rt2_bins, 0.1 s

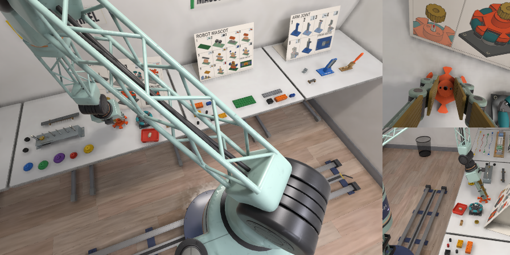R 723 422 43, 41 -1 -91, -1 -100 0, 32. Camera 43 189 919, 47 -16 -87, -32 -95 0

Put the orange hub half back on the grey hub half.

0 128 128 136 128 128 128 221
